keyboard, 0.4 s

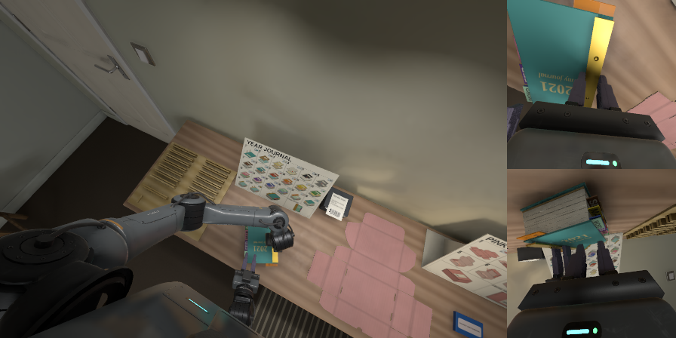R -14 880 -52, 15 58 80, -98 0 19, 24. L 95 904 18, 0 100 0, 100 0 -1, 24. Base. Head 29 68. Camera 982, 0 93 37, 100 0 0

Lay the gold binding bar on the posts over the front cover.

L> z12
